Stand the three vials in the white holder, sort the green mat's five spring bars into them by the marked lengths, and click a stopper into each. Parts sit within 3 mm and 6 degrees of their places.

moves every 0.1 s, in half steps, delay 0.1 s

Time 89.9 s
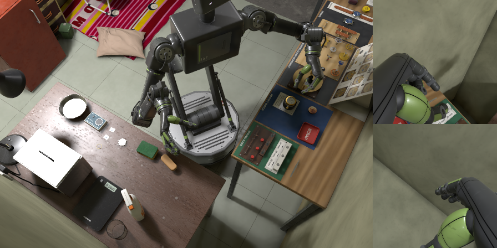C564 R485771366583507444445494417096t515488623i521606624m504606625r487607622l472604602e433841425 L602795430446566448441515580013t515475624i516438625m506457574r490460566l479461560e631822527

L480556479510516468500
L478556480510518468500t500499500i500499500
L479554481508518467500m500501500
L480554483508518467500
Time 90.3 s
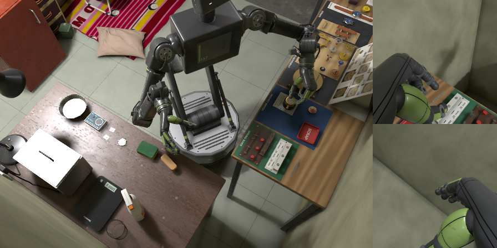C564 R485771366583507444445494417096t515488623i521606624m504606625r487607622l472604602e433841425 L599809426458581459456521587014t515474625i515434625m506456575r490460566l479461560e632822523

L480554483508518467500
L480552483507518469500
L480552486507518469500
L482552487507520469500
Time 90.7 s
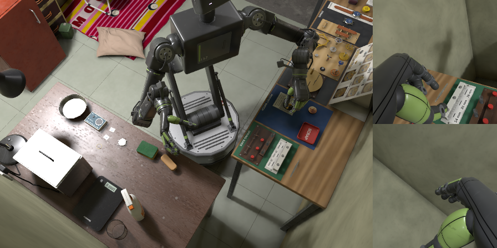C564 R485771366583507444445494417096t515488623i521606624m504606625r487607622l472604602e433841425 L595823421477593470476524594014t515474625i515433625m506457575r490460566l479461560e630824517

L482552487507520469500
L482550487507520469500
L482550490506522470500
L482550490506522470500
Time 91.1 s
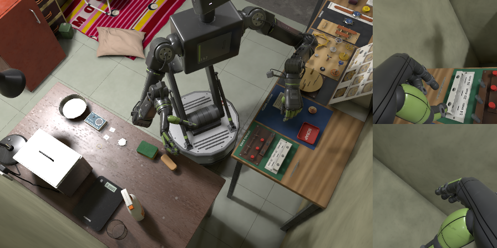C564 R485771366583507444445494417096t515488623i521606624m504606625r487607622l472604602e433841425 L592834419495597478496522597014t515474625i515433625m506457575r490460566l479461560e628826512

L482550490507522469500
L484550491507520469500
L486550492506520470500
L485548494506522470500
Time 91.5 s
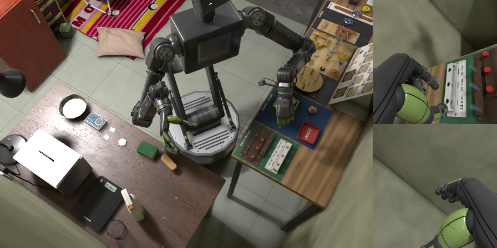C564 R485771366583507444445494417096t515488623i521606624m504606625r487607622l472604602e433841425 L590844417512598482514516598014t515474625i515433625m506457575r490460566l479461560e627828508

L485548494508522471500
L485550494508522471500
L486542495506518475500
L491530496505514479500
